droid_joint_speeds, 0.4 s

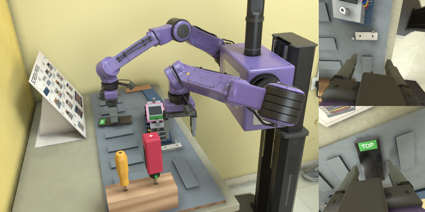R joints 129 -13 14 61 20 -80 43, 609 -68 50, 0 0 -100, -1 -100 0, 76. L joints 144 63 54 129 -31 -105 0, 375 223 105, 0 0 -100, -100 3 0, 77. Torso joints 655. Base. Camera 514 1118 662, -7 -89 -45, -99 11 -6

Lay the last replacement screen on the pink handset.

[-0.04, -0.01, -0.01, 0.00, -0.02, 0.06, -0.03, 0.19, 0.00, 0.00, 0.00, 0.00, 0.00, 0.00, 0.00, 0.18, 0.000, 0.000, 0.000, 0.000]
